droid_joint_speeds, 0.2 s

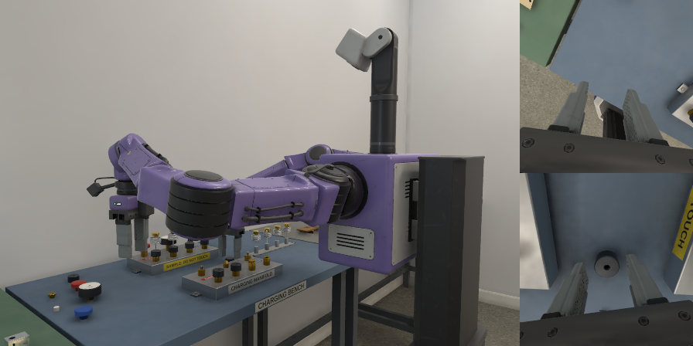R joints 104 -4 40 51 116 76 -88, 615 -35 32, 0 0 -100, 97 23 0, 50. L joints 110 90 82 108 -41 -126 -94, 420 456 182, 0 -1 -100, 38 -92 1, 45. Torso joints 749. Base. Camera -340 908 405, 65 -75 -6, -76 -65 0

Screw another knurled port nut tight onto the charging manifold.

[-0.10, -0.02, 0.00, -0.06, -0.02, -0.05, 0.01, 0.47, 0.00, 0.01, 0.00, 0.01, 0.00, 0.00, 0.00, 0.52, 0.000, 0.000, 0.000, 0.00]
